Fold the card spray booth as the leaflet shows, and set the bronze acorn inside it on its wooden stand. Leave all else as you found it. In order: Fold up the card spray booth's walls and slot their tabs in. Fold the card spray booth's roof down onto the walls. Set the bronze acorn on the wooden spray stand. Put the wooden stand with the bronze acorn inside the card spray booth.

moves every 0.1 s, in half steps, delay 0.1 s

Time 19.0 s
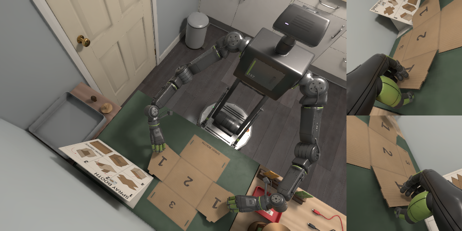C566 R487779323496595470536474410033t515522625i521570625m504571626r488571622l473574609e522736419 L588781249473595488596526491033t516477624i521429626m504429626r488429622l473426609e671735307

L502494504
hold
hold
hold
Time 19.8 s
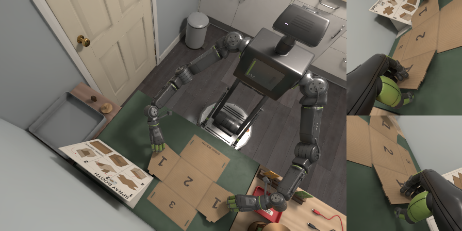C566 R487781324496595470536474410033t515522625i521570625m504571626r488571622l473574609e522737419 L588782250473596488596526491033t516477624i521429626m504429626r488429622l473426609e672735307

R518498491500498502500 L487498513498502500500
R518482491502494504500 L487482513498506498500
R521462489502488506500 L485462517496512496500
R525450487504484506500 L477450523494516494500t500499500
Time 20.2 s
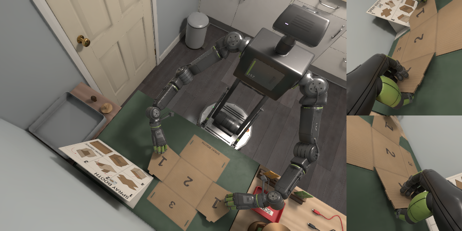C566 R490780322495596471539475411034t515521625i521570625m504571626r488571622l473574609e522737418 L585781252474596488596525488034t515478625i521429626m504429626r488429622l473426609e671736307

R533444482504482508500t501502499 L472446528492518492500
R541444478505480510500 L466446532491520490500
R545448473507478510500t501503499 L462452534493522490500
R546456471507478510500t501501500i500495500m500494500r500495500l500495500 L460456536493522490500i500506500m500506500r500505500l500505500e461468488
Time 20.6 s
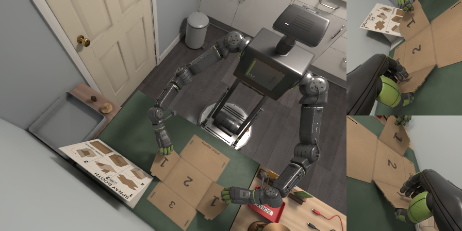C566 R497768317493596474553481417034t515521624i521570625m504571626r488571622l473574609e521733415 L578770257477596485595518473035t514479625i521429626m504429626r488429622l473426609e668731305

R546464471507478510500t501500500 L460464538494522492500
R547470473506478508500i500495500m500494500r500495500 L460472536494520492500i500507500m500506500r500505500l500505500
R547478473506480508500i500495500m500494500r500495500l500495500 L460482536493520490500i500507500m500506500r500505500l500505500
R545488473506480508500t500501500i500495500m500494500r500495500l500495500 L464488534493522490500i500507500m500506500r500505500l500505500
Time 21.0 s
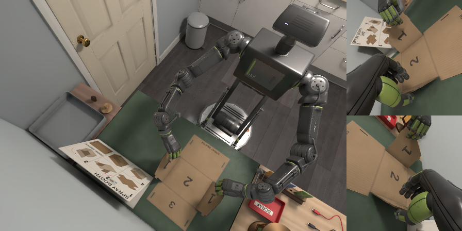C566 R507761311490597478567490426030t515520624i521565625m504565626r488566622l473569609e522727406 L570763265482597484590510457029t514479625i521436626m504435626r488434622l472432609e660725303

R539496478506480508500t500501500i500495500m500494500r500495500l500495500 L468496532494522492500i500507500m500506500r500505500l500505500
R535500482504480508500t500501500i500494500m500494499r500494500l500495500 L471500526496518492500i500507500m500506500r500505500l500506500
R527502486504482508500t500501500i500495500m500494500r500495500l500495500 L479502521496516492500i500507500m500506500r500505500l500506500
R520500493504486506500i500494500m500494500r500494500l500495500 L487500517496514494500i500507499m500506499r500505500l500506500
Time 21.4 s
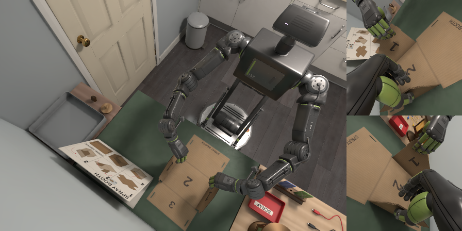C566 R515761306488597480577497437024t515520624i521559626m504557625r488560622l472562609e526723398 L563763271485597483583502444021t515479625i521444626m504442626r488440622l472438609e651722304

R510500497i500494500m500495500r500494500l500494500 L495500510m500506500r500505500l500506500
R504500502i500494500m500496500r500494500l500494500 Lt501493499m500501499r500510500l500509500
Rt501506499i500498499m500499499r500493500l500492500 Lt501486498i500505498m500501499
Rt501513498i500497498m500499499 Lt502479495i499508497m500502498
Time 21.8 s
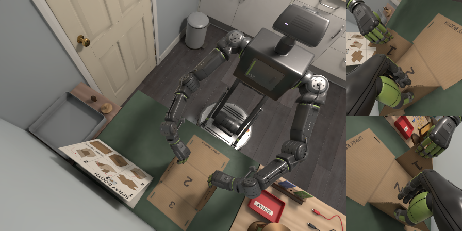C566 R516761305487597481580500440017t515520624i521552626m504551626r488553622l472555609e527722395 L561763272487597482580500440013t515476624i521450625m504448625r487448622l472447610e647721304

Rt502520496i499494496m500497498 Lt502479494i499509496m500503498
Rt502522494i499493496m500496497 L500498502
Rt501516495m500497498 Lt501485495i499512495m500505499r501504498l500501500
Rt501514496i500492498m500495499r501496498l500498500
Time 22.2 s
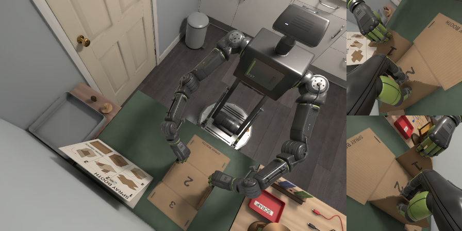C566 R516762305487597481580499440000t516534622i520548623m504549623r487549622l472550609e527722395 L561763272486597482580500440000t515466623i521453624m504450623r487451622l472450609e647721304

Lt502485495
Ri499490497m501494498 Lt502483494i501513494m500504499
Rt501516495i499490496m501493498 Lr500503499
Ri499490496r500498499 L502498504m501503499r500502499
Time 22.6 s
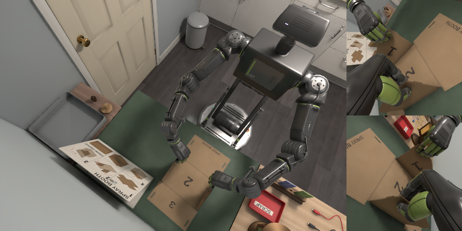C566 R516762305487597481580499440000t516534623i520547624m504547624r488548622l472549609e527722395 L561763272486597482580500440000t515467623i519454624m504453624r488453622l472451609e647721304

R506498508494500504500t501518494e491508517 L507500510494502504500t502482494i499511495m501502499
R511500515487502511500e480526541 L513500515487502511500
R518500527479502517500e476544566 L521500525479500515500
R524500533473500520500e477548579 L526500533473498520500
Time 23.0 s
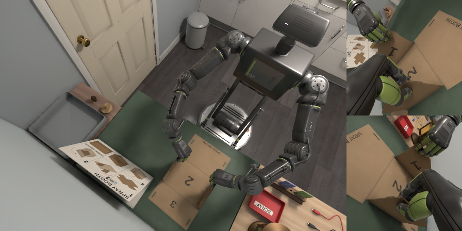C566 R517761306481595475580500440000t516533623i522546624m504547625r488547621l472549609e525724400 L563763273481595476580500440000t516467623i525455624m505453624r488453621l472451609e652723304

R530502538471500522500e481548583 L530504538469500522500i495509496
R532504542469500522500 L534506542469500522500
R533510544469500522500 L537512544471500522500
R533516546471500522500 L535518546471500522500
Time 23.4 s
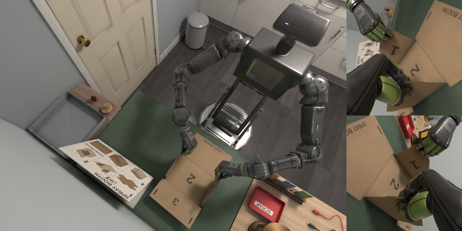C566 R523761314467583456580500440000t516533623i522546624m504547625r488547621l472549609e521735418 L568762281467583455580500440000t516468624i525456624m505454624r488454621l472451609e671731305

R537524548475500519500 L537526548473500520500
R537532548477500517500t502519493m501494496r500500501 L539534548477500515500
R535540548481500513500 L537540546483500513500
R533546546487502511500 L534546542487500511500i495510495m500502499
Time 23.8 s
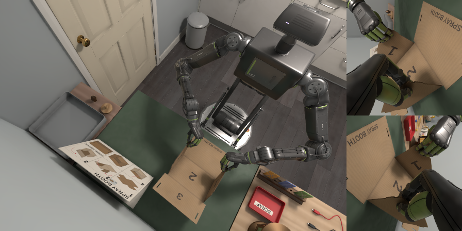C566 R531764324456567441580500440000t516533623i522546624m505546625r488547622l472549609e522742435 L576765291456567441580500440000t516468623i524456624m505454623r488454621l472451609e687737310

R528548540492502506500i498491496r500499499 L530548538490500507500
R526550537496500504500 L528550536494500502500
R522552533 L524548531
R518552527 L519548525
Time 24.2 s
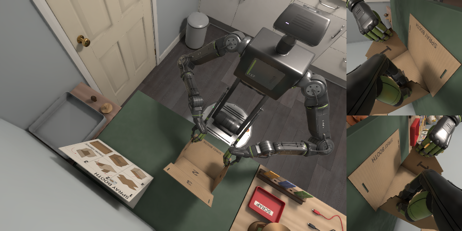C566 R538773332452561436580500440000t516533623i523545624m505545623r488547621l472549609e526748447 L582775299452561437580500440000t514467623i520455624m504454623r488454621l472451609e697743317

R513548521t503520493i497490495m499496499r500501501 L515544519t503480493i499510495
R509542516 L511536515
R505532510502502498500 L507528510
R500522506t504521493r501497498 L504520506
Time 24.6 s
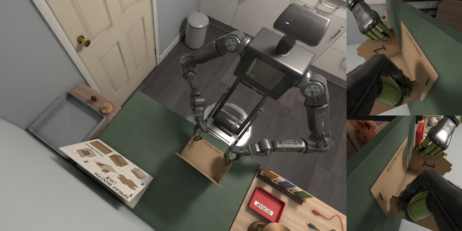C566 R541780335452561436580500440000t515532623i521545624m504545623r488547622l472549609e530751453 L585782302452561437580500440000t515468623i524456623m504455623r488454621l472451609e701747322

R498514502 L502512504
Ri500491496m501497499
Rr500499500 Lt504480493i495510495r500499501
R498504500
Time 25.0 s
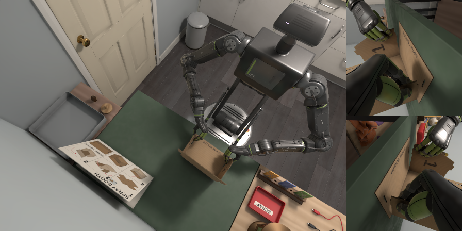C566 R541783336452561436580500440000t515532624i522545624m503545623r488546621l472549609e531752454 L585785303452561437580500440000t515468624i524456623m504455622r488454621l472451609e701747323

R498506502t504521492i496490495r499500500 L500502502
R502512502 L500508504t504480493r500501500
R506520504 L500514508
R506518504t506521492i500492496m501497500r501499500 L500514506
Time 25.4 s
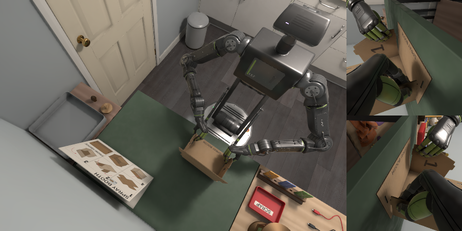C566 R541784336452561436580500440000t515532624i518545624m504545623r487547621l472549609e531752454 L585786304452561437580500440000t515467623i521454624m504454623r488453622l472451609e701748323

R502512502 L500510504
R500510502 L502506504
R500510502 L502506504
R500510502 L502506504
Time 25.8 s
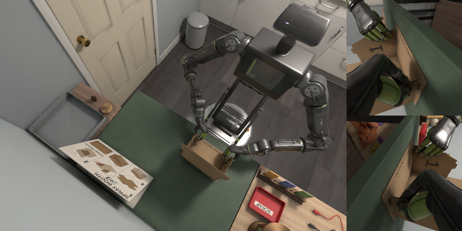C566 R542786337452561436580499440000t515533624i518546624m504546624r488547622l472549609e532753454 L586788305452561437580500440000t515467623i521454624m504454623r488453622l472451609e701749325

R500510504 L502506504
R500512504 L500508502
R500512502 L500508500
R500510502 L500506500
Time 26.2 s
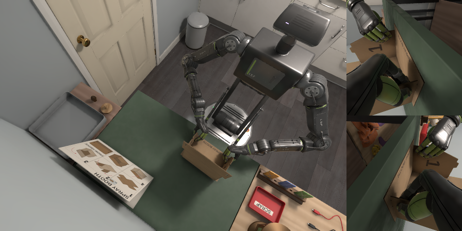C566 R542788337452560436580500440000t515533623i518546624m504546625r488547622l472549609e533754455 L586790305452561437580500440000t515467623i520454624m504454623r488453622l472451609e701749325

Ri502491496r499500500
R498502500 L500498500
R498496500 L500492502
R500492500 L500490500
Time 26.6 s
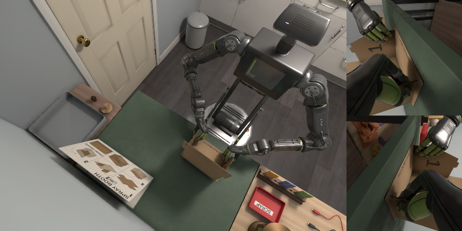C566 R542788337452561436580500440000t515533623i520546624m504546625r487547622l472549609e533754455 L586790305452561437580499440000t515467623i521454624m504454623r488453622l472451609e701749325

R500492502 L500488500
R500494502 L500490502
L500494502
hold
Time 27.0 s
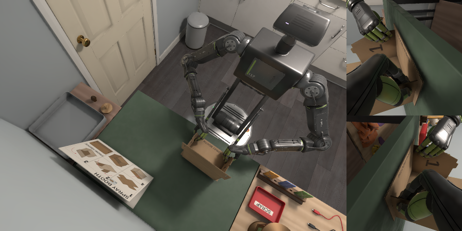C566 R542786337452561437580500440000t515533623i520546624m504546625r487547622l472549609e532753454 L586788305452561437580500440000t515467623i521454624m504454623r487453622l472451609e701749325

Ri499490495m500496498
Lt504485496i499509496
R500502502 Lt501495499i500503499m500501500
R500504502 L502500500t500501500i500499500m500499500r500499500l500499500
R500506502 L504500498t500503500i500497501m500497500r500497500l500496500
R500506500 L506500498t500505499i500495500m500495500r500496500l500495500
R500506500 L506494498502498500500t500516500i501475500m500477502r500478500l499479500
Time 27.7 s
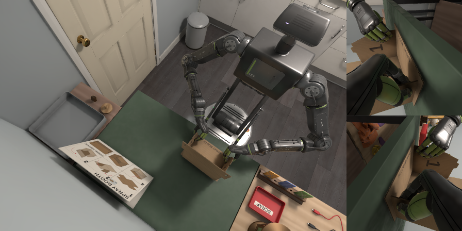C566 R542787337452561437580500440000t515533623i518546624m504546625r487547622l472549609e533754455 L586788305452561437580500440001t515469624i520453624m504452623r487452622l472450609e701749324

R500506502 L506484500506498500500t500526500i501459497m500464501r499467500l499472501
R500506502r500501501 L506460504510496499500t500528501i500461499m500465501r499464500l499468500
R500508502 L508438506516492499500t500517501i500475500m500479501r501476499l500476498
L508416508522488499500t500505500i500492501m500490500r501487499l501486498
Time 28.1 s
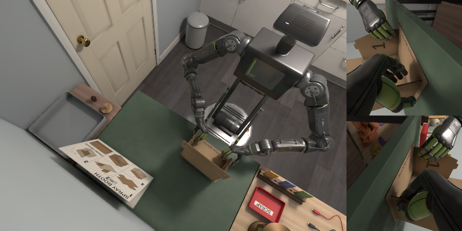C566 R542788337452561436580500440000t515533623i518546624m504546624r487547622l472549609e533754454 L587785304454564439581502441059t515492624i521417624m504420625r487421623l471422611e702747323

Rr501496498 L504398506528486498500i500499501m500496500l502493498
L498390504530482498500
L492390500528480498500
Rr501499499 L482392497528478500500
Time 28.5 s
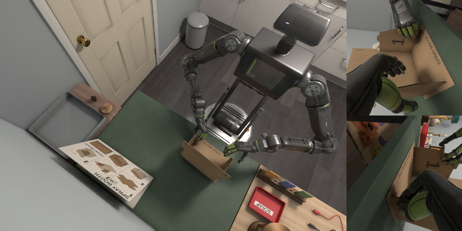C566 R542788337452560436580500440000t515533623i518546624m504546624r487547622l472549609e533754454 L589764306461576448587512452073t515497624i521409625m504410625r488409622l472408608e701741318

L476392493526474502500
L470396494526472502500
L464402494526472502500
L454414495524472505500
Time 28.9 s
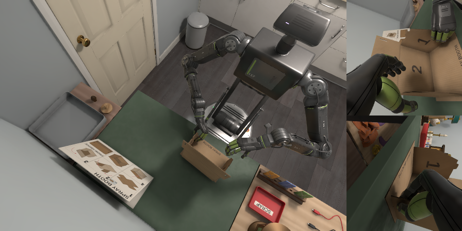C566 R542788337452560436580500440000t515533623i518546624m504546624r488547622l472549609e533754454 L584742305469585457594520473073t515497624i521409625m504410625r488409622l472407608e687738310

L446428499522470505500
Rt507520492i501489495r499500500 L436442502520468503500
L430452504518468503500
L426456504518470503500
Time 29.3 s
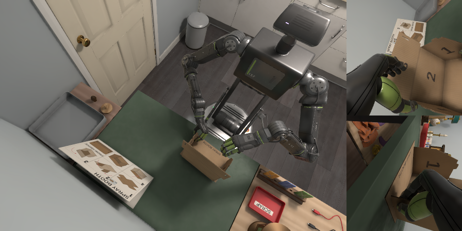C566 R542788337452560436580500440000t515533623i519546624m504546624r488547622l472549609e533754454 L572726304476591466597525498073t515497624i521409625m504410625r488409622l472407608e666733306

Ri496491496m500497499r501497499 L426460502518472503500
L428470494514476503500
L433484486510482501500
Ri500489495r500499499 L445506479506490502500
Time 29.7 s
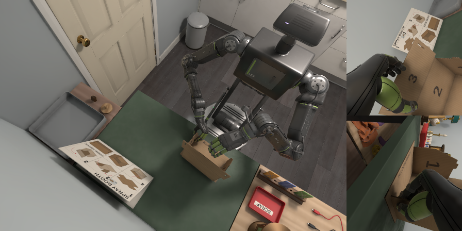C566 R542788337452561436580500440000t515533623i519546624m504546624r487547622l472549609e533754454 L556718305481595474594526522073t515497624i521409625m504410625r488409622l472407608e645726308

L459524480
L481538491
Ri496491496 L500542506500500500500
L517544523
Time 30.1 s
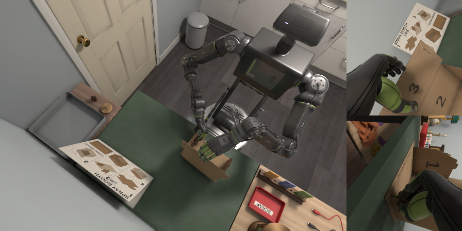C566 R542788337452560436580499440000t516533623i525545624m503545624r487546621l472549609e533754454 L547721301481595475593526527074t515497624i520407625m504410625r488409622l472407608e639726310

L528548538506500492500i502506502
L535550548509500485500i503509503
Rt507521492i497490495 L537552554513502481500i503512503m501505501
L537562554515502479500i503514503m502506501
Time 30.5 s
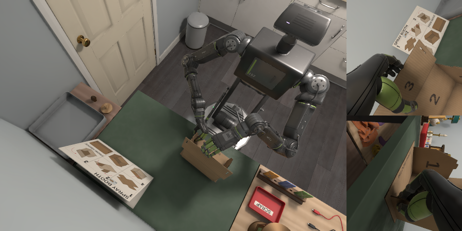C566 R542788337452560436580500440000t515533623i523545624m503546624r487547621l472549609e533754454 L552723308478594476591529528079t515497624i518401624m503405625r488409622l472407608e643731311

Rm501498500r501498499 L537566546515500477500i503513502m501507501
Ri499488494m501497499r501499500 L532566538515500479500i502507501m500502500
L530560534513500483500i501501500m500499500
L526556531511500487500i501499500
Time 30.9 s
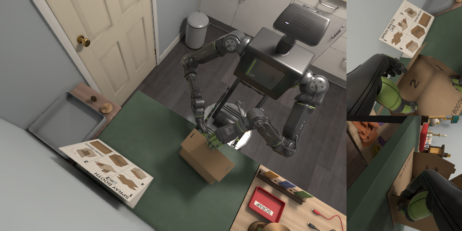C566 R542788337452560436580499440000t515534623i519547624m504546625r488546621l472549609e533754454 L559733318485597483594519529069t515497624i522416626m504411626r488409622l472407608e646737313

L521550525510500491500i501498500
L513542517508500494500i500497500
L509532510506502494500
L504524504i500498499
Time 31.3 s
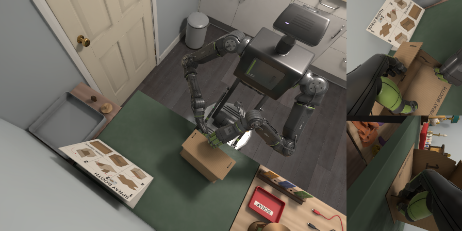C566 R542788337452560436580499440000t516534623i523546624m504546625r488546622l472549609e533754454 L564745325493599491595510531071t515497624i522413626m504410626r488409622l472407608e650743316

L502518502502500498500i500498499
Rt508520493i496488494m501496498 L502512502
L502512502
L502512500i500498500
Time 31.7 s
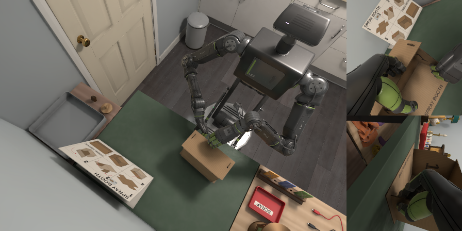C566 R542788337452560436580500440000t516534623i523546624m504546625r488546622l472549609e533754454 L565748325493600493595509531072t515497624i522411625m504409625r488409622l472407608e651745317

hold
Lm500500501
Li500498500
Rt506516495i499491496m500497499
R500506502t502505499i500497499m500499500r499500500 L500506500i499498500m500501501
Rt500499500i500501500m500501500r500501500l500501500 L500500500
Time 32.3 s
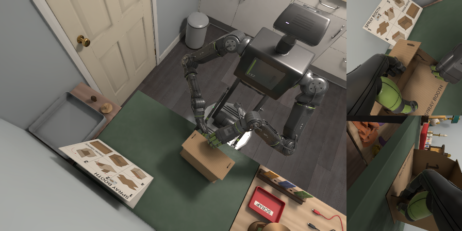C566 R542788337452561436580500440000t516533623i520546624m505546625r488546622l472549609e533754454 L565749325493599492595509530073t515497624i521410625m504409625r488409622l472407608e652745317

R498504504t500497500i500504501m500503500r500503500l500504500 L500490500
Rt501495500i500505500m500505500r500505500l500505500 L502478500
R500496508t501483500i501524500m501526502r500521500l499520501 L502466500i501501500
R507484512t500481500i500524500m500525500r500525501l499523501 L502458500
